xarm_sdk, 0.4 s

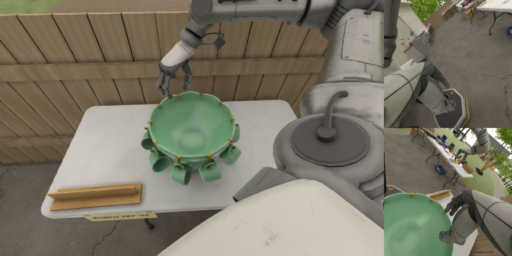R 524 -300 351, 0 0 -100, 9 100 0, 50, tips 13 18 134, 26 84 136, 7 84 135, -11 44 71. L 484 299 353, 0 0 -100, 93 -37 0, 21, tips 14 -25 134, 16 -76 135, 7 -47 80, -11 -43 71. Base. Head -38 50. Camera 116 -48 727, 50 -39 -77, -61 -79 0
right.set_servo_cartesian([524.1, -299.6, 351.0, -180.0, 0.2, 174.9])
right.set_gripper_position(406)
right.move_thumb(13.2, 18.0, 133.9)
right.move_index(25.7, 83.7, 135.6)
right.move_middle(6.8, 83.8, 135.1)
right.move_ring(-10.8, 43.7, 71.0)
left.set_servo_cartesian([484.0, 298.7, 352.7, 179.8, 0.0, 68.5])
left.set_gripper_position(170)
left.move_thumb(14.4, -24.8, 133.9)
left.move_index(16.4, -76.4, 135.3)
left.move_middle(7.0, -47.1, 80.2)
left.move_ring(-10.8, -43.4, 70.9)
base.move(0.0, 0.0, 0.0)
head.move(-37.6, 50.3)

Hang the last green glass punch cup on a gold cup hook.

finish()
